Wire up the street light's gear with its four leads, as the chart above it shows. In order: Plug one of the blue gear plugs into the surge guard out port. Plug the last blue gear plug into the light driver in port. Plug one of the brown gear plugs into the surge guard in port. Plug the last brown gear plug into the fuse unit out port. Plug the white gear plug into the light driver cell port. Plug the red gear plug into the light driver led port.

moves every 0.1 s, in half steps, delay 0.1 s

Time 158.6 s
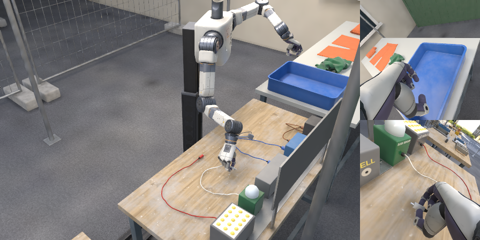C537 R557806550515598489441500419001t518535606i519556608m506545563r490542556l478541551e533770653 L689747763502600491402500478020t516477606i517429608m506456574r490460566l479461560e643684842

R502502496500510500500
hold
hold
hold
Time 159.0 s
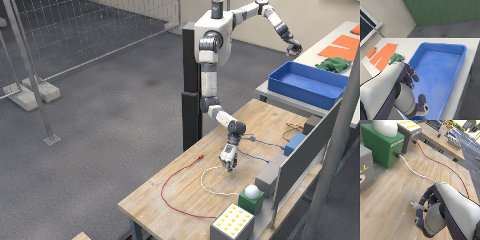C537 R558806549514598488434500425001t518535606i519556608m506545563r490542556l478541551e536769651 L689747763502600490402500478020t516477606i517429608m506456574r490460566l479461560e643684842

R512500489501502501500
R528498478
R546496464501504501500
R556498458
R564496454501504501500
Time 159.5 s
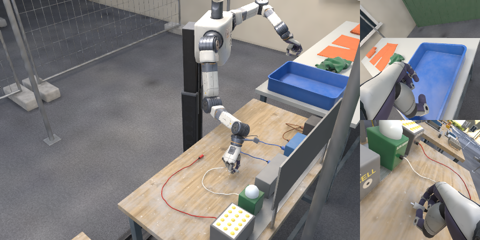C537 R563806545513598488433500426001t518535606i519556608m506545563r490542556l478541551e541767647 L689747763502600490402500478020t516477606i517429608m506456574r490460566l479461560e643684842

R564496454
R555496459501502501500
R543498464500502503500
R533500474
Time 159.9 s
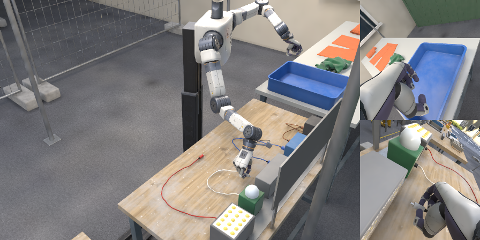C537 R575806536512599489431501427001t518535606i519556608m506545563r490542556l478541551e552760636 L689747763502600491402500478020t516477606i517429608m506456574r490460566l479461560e643684842

R525500480
R519500486
R513498488
R509498492499506499500
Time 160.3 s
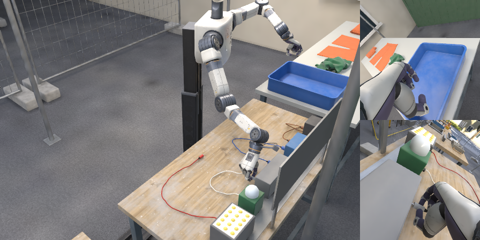C537 R580806532511599489431500428001t518535606i519556608m506545563r490542556l478541551e557755631 L689747763502600491402500478020t516477606i517429608m506456574r490460566l479461560e643684842

R509500495499510499500
R510500496499512499500
R510500496499510499500
R512500495499510499500
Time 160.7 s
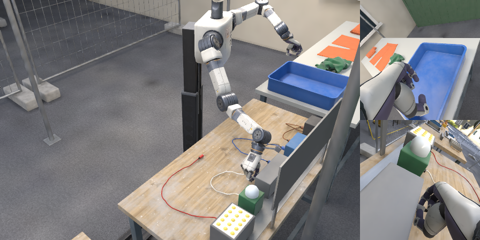C537 R582806531511599488427500432001t517535606i519556608m506545563r490542556l478541551e560753630 L689747763502600490402500478020t516477606i517429608m506456574r490460566l479461560e643684842

R512502495499510499500
R513500494499508499500
R515500492500506500500
R515500490
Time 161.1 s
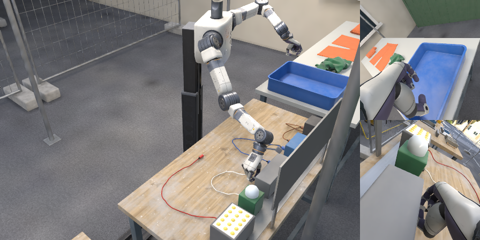C537 R583806530511598486422500437000t516535605i519557608m506545563r490542556l478541551e562751628 L689747763502600490402500478020t516477606i517429608m506456574r490460566l479461560e643684842

R516500488
R516502488
R516500491
R516502491
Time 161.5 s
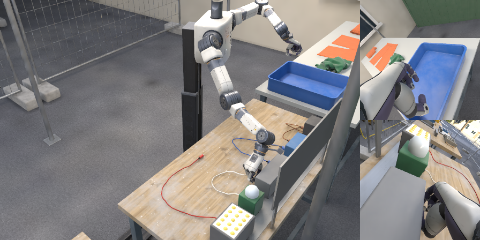C537 R584806529510598486421500438000t514536605i519557608m506545563r490542556l478541551e563748626 L688747763502600490402500478020t516477606i517429608m506456574r490460566l479461560e643684842

R516502491
hold
hold
R510502496499494499500
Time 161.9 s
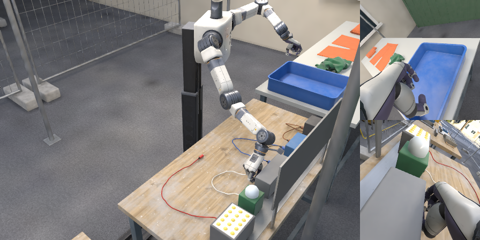C537 R584805529510598486421500439000t514536605i519557608m506545563r490542556l478541551e564748626 L688747763502600490402500478020t516477606i517429608m506456574r490460566l479461560e643684842

R503502500499488499500
R500502503501486499500
R497500505503488500500
R498500507
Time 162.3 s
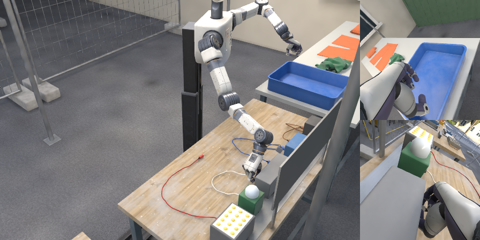C537 R583805529512598487425500433000t516535606i519557608m506545563r490542556l478541551e561751628 L689747763502600490402500478020t516477606i517429608m506456574r490460566l479461560e642684842

hold
hold
hold
Rt501512494i502487493
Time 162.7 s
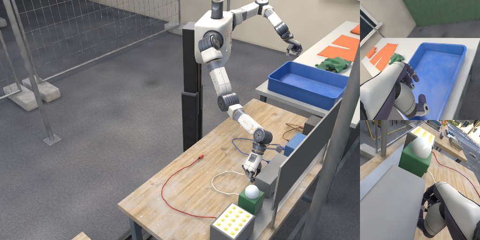C537 R583805530512598487427501432000t517535606i519557608m506545563r490542556l478541551e560752629 L689747763502600491402500478020t516477606i517429608m506456574r490460566l479461560e642684842

Rt499500500i500499500
R500500503t499498500i499502500
R500500503t500496499i499503499
Rt499490499i498510498m500499503r500499502l500499502
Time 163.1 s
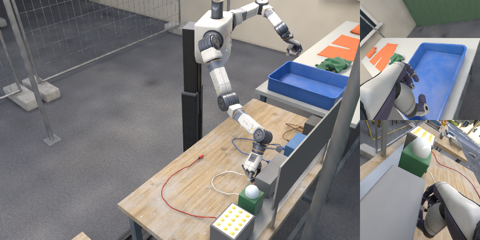C537 R583805530512598487427501432004t517533606i519559609m506545563r490542556l478541551e560752629 L689747763502600490402500478020t516477606i517429608m506456574r490460566l479461560e643684842

Rt500490500i498511498m500499506r501497503
Rt500495501i498508500r500499506l500499505
R499498501t501500501i500502501m500500506
R493482507m500500506r500500503
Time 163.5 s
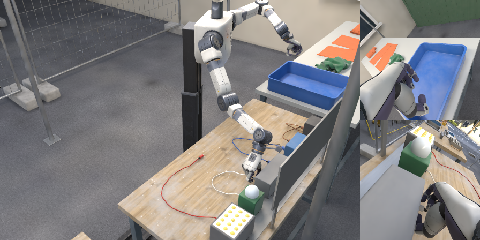C537 R583805530512598487427501432017t516524606i517570608m506544568r490540561l478540555e560752629 L689747763502600490402500478020t516477606i517429608m506456574r490460566l479461560e643684842

R485464513r500500502l501500502
R476444521500498500500i500499500r500500502e470526521
R464434529500494500500m500500501r500500502l500500502e459532526
R445434543500482500500r500500502l500500502e441542539
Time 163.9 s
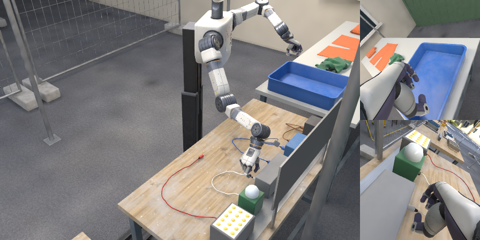C537 R580797533512598487427500431016t517525607i517568608m506544574r490540564l479540558e557755632 L689747763502600490402500478020t516477606i517429608m506456574r490460566l479461560e643684842

R430444554500470500500r500500502e423546549
R423466555500456500500
R422486551500446500500
R426502547500442500500
